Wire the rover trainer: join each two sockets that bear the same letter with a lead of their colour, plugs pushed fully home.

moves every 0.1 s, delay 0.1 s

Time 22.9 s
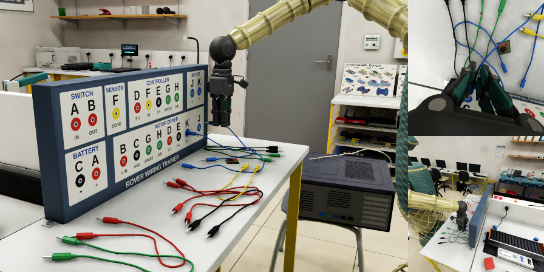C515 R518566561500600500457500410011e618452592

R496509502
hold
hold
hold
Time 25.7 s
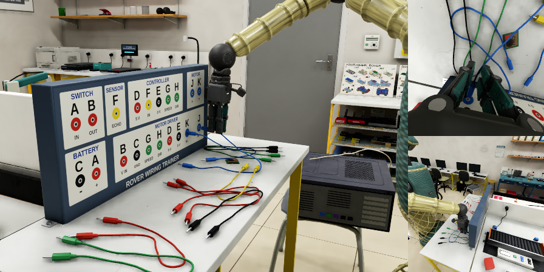C515 R515569562494600503457500410016e618452592

hold
R500500500500500500491
hold
R500499499
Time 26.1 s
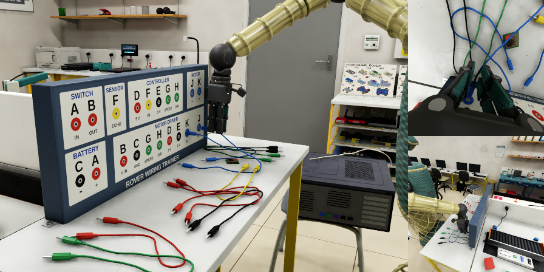C515 R515569562494600502456500410007e618452592

hold
R498499500
R495499502
R490499505
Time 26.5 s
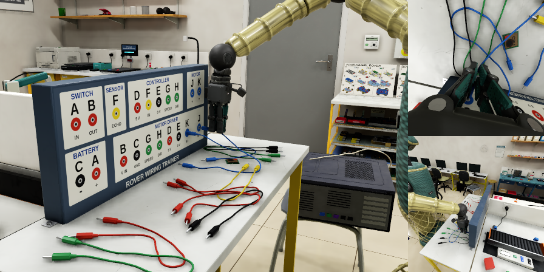C515 R515569562494600502456500410007e617452592

R486499507
R485499508500500501500
R483498509
R482498509e495504500
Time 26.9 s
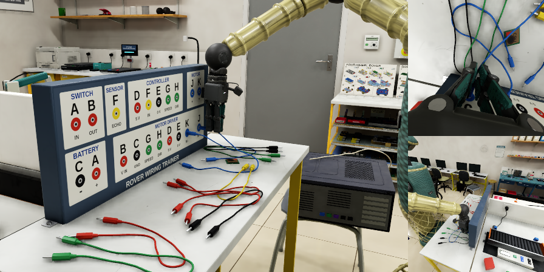C515 R512569564496600501457499410008e615453591

R484499507
R485500507
R488500506
R492501504
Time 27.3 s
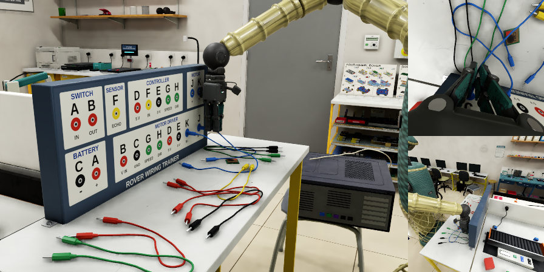C515 R512568564497600501457500410008e614454592

R497501501
R500502499501500503516
R500501499
hold
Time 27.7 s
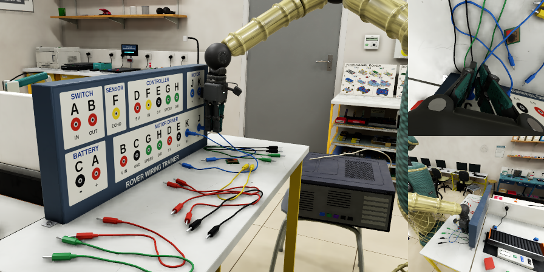C515 R512569564495600502457499410023e615453592

R500500500
hold
hold
hold
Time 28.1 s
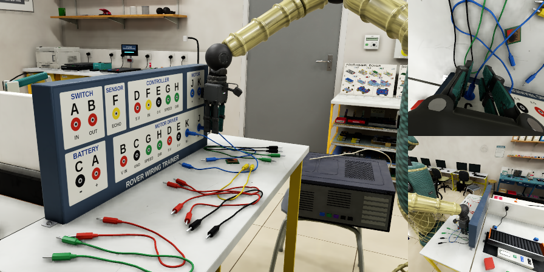C515 R512569564494600502457499410024e616453592

hold
R503489498
R506478496e513491500
R510467493e519487500
R513463489500501500500e520484498
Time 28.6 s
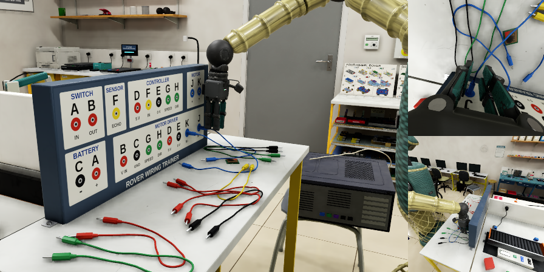C515 R514563563494600502457499410024e621450592

R508473481500502500500e508484494
R500488471500504499500e491487490
R489501460500505498500e472490484
R481507453499507498514e461492479
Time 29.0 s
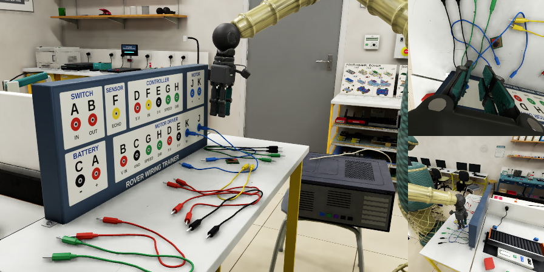C515 R516553553494600502453499412024e618443587

R477510449499508498500e455494475
R476510450498507498500e455497474
R477511452498507498500e457499474
R479512456499507499500e461501476
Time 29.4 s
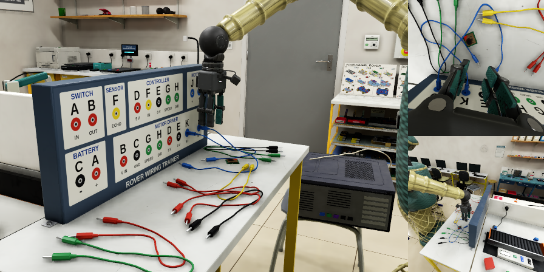C515 R507558531498600501443500418038e599442576

R484516464499505499500
R488522473499504500500
R493529486
R497534494499501500500e483517498
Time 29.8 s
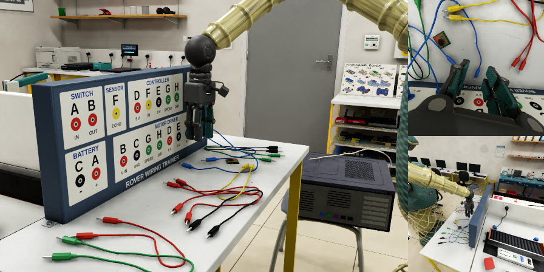C515 R500566517499600500437500422038e585444568

R499532498e487519502
R500527500e491514502
R501517500
R501508499
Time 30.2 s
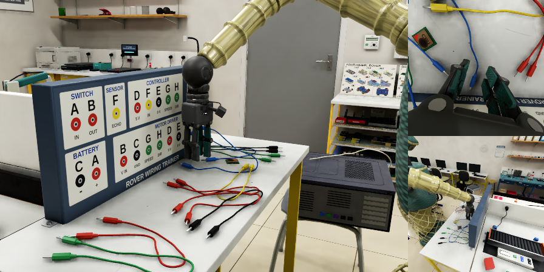C515 R499579517500600500437500423038e581451568

R500503500
hold
R500500500
hold
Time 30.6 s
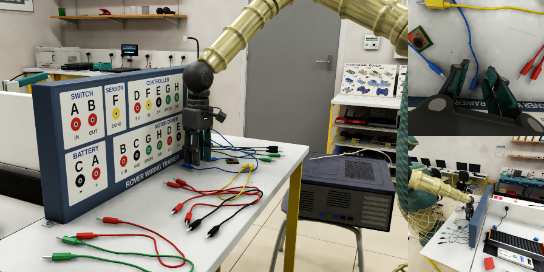C515 R499580517500600500437499423038e580451568

R500500500500500501483
R498502501
R497504501500500500500
R494508502
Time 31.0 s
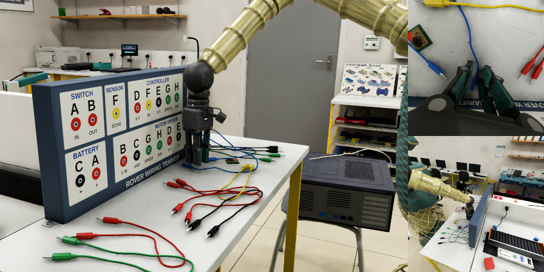C515 R499581517499600500437499423021e580451568

R493512503
R495512503
R498509501
R499505500
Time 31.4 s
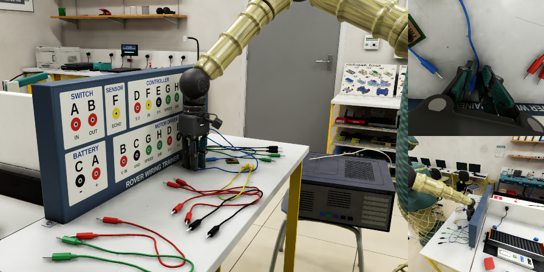C515 R497586518499600500437499423021e577454567

R500503500e499504501
Re500503502
R500501500
hold
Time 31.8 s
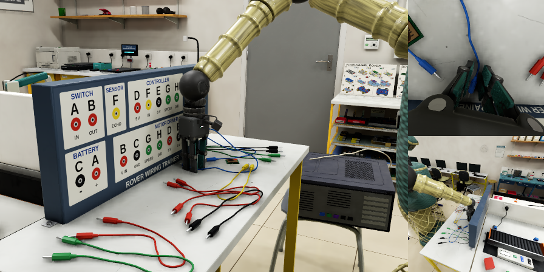C515 R496587518499600500437499423021e577455567

R500501500500501500479
hold
hold
hold
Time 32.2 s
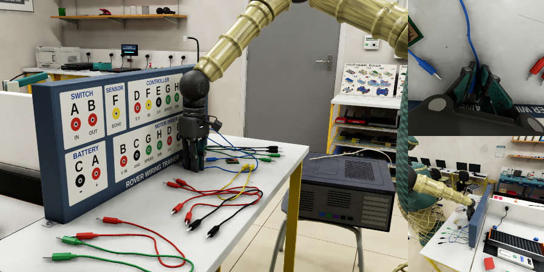C515 R496587518499600500436499423011e577455567

R500500499
R501496499
R504491498
R514481493
